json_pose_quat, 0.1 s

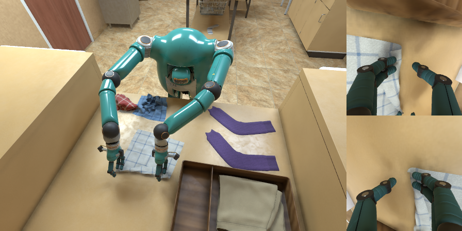R 729 -210 35, 39 0 -92, -92 0 -39, 33, tips 0 -26 146, 12 25 147, -12 24 147. L 708 10 37, 44 1 -90, 90 0 44, 33, tips 0 26 146, 12 -24 147, -12 -25 147. Base. Camera 1015 179 878, -62 -17 -77, -21 98 -5
{"right": {"position": [0.729, -0.210, 0.035], "rotation": [0.143, -0.692, 0.693, -0.140], "gripper": 0.033, "thumb": [0.000, -0.026, 0.146], "index": [0.012, 0.025, 0.147], "middle": [-0.012, 0.024, 0.147]}, "left": {"position": [0.708, 0.010, 0.037], "rotation": [0.159, 0.689, 0.688, 0.163], "gripper": 0.033, "thumb": [0.000, 0.026, 0.146], "index": [0.012, -0.024, 0.147], "middle": [-0.012, -0.025, 0.147]}, "base": [0.000, 0.000, 0.000]}

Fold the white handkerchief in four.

{"right": {"position": [0.729, -0.211, 0.040], "gripper": 0.034, "thumb": [0.000, -0.025, 0.146]}, "left": {"position": [0.708, 0.009, 0.042], "rotation": [0.160, 0.689, 0.688, 0.165], "index": [0.012, -0.025, 0.147], "middle": [-0.012, -0.024, 0.147]}}
